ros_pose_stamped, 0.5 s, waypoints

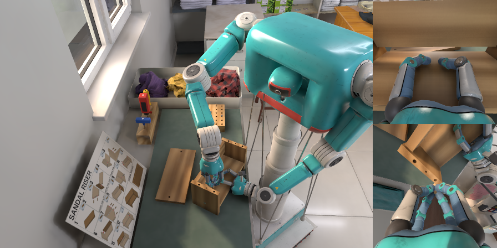R 481 47 213, 4 14 -99, -44 89 11, 3, tips 0 -8 123, 8 0 123, 0 8 123, -8 0 123. L 378 -41 58, 42 -91 -6, -63 -34 70, 19, tips 0 18 121, 19 0 123, 0 -14 122, -13 0 122. Base. Camera 870 534 1090, -38 -63 -68, -82 57 -7
right_pose: {position: {x: 0.4811, y: 0.0469, z: 0.2134}, orientation: {x: -0.225, y: 0.972, z: 0.063, w: 0.035}}
right_gripper: {position: 0.0028}
right_thumb: {thumb_x: 0.0000, thumb_y: -0.0078, thumb_z: 0.1228}
right_index: {index_x: 0.0083, index_y: 0.0000, index_z: 0.1228}
right_middle: {middle_x: 0.0000, middle_y: 0.0084, middle_z: 0.1233}
right_ring: {ring_x: -0.0079, ring_y: 0.0000, ring_z: 0.1227}
left_pose: {position: {x: 0.3777, y: -0.0406, z: 0.0585}, orientation: {x: 0.716, y: -0.133, z: 0.395, w: 0.559}}
left_gripper: {position: 0.0185}
left_thumb: {thumb_x: 0.0000, thumb_y: 0.0182, thumb_z: 0.1213}
left_index: {index_x: 0.0193, index_y: 0.0000, index_z: 0.1226}
left_middle: {middle_x: 0.0000, middle_y: -0.0138, middle_z: 0.1224}
left_ring: {ring_x: -0.0135, ring_y: 0.0000, ring_z: 0.1218}
base: {forward: 0.0000, left: 0.0000, turn_left: 0.000}

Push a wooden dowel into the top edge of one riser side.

right_pose: {position: {x: 0.4822, y: 0.0485, z: 0.2074}, orientation: {x: -0.224, y: 0.972, z: 0.063, w: 0.037}}
right_gripper: {position: 0.0000}
right_thumb: {thumb_x: 0.0000, thumb_y: 0.0013, thumb_z: 0.1175}
right_index: {index_x: -0.0049, index_y: 0.0000, index_z: 0.1155}
right_middle: {middle_x: 0.0000, middle_y: -0.0061, middle_z: 0.1148}
right_ring: {ring_x: 0.0041, ring_y: 0.0000, ring_z: 0.1157}
left_pose: {position: {x: 0.3782, y: -0.0408, z: 0.0592}, orientation: {x: 0.717, y: -0.132, z: 0.395, w: 0.560}}
left_gripper: {position: 0.0043}
left_thumb: {thumb_x: -0.0010, thumb_y: -0.0089, thumb_z: 0.1023}
left_index: {index_x: -0.0217, index_y: -0.0010, index_z: 0.0846}
left_middle: {middle_x: -0.0020, middle_y: 0.0262, middle_z: 0.0824}
left_ring: {ring_x: 0.0255, ring_y: 0.0000, ring_z: 0.0798}
base: {forward: -0.0008, left: 0.0000, turn_left: 0.000}
